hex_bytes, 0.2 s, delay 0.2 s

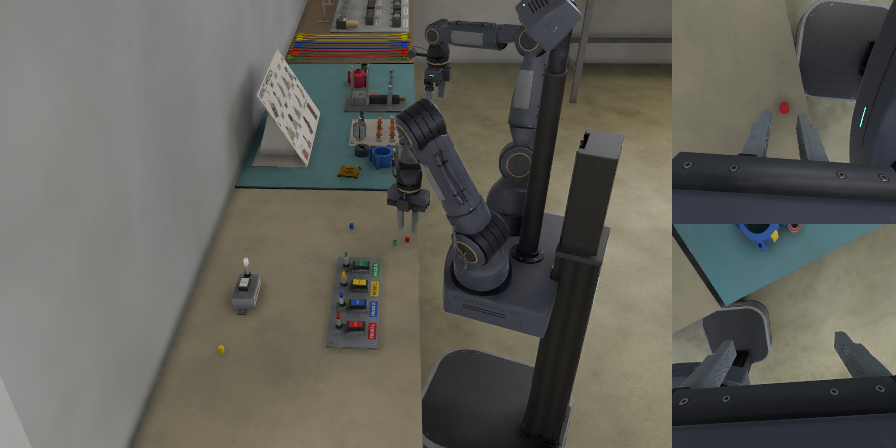R 290 931 2037, 0 100 0, 43 0 90, 110. L 171 1123 1615, 0 100 0, 91 0 -42, 28. Base. Camera 1177, -2 57 82, 100 3 0

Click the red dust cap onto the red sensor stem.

8008008008008008000008008028C1800800800D62800800800
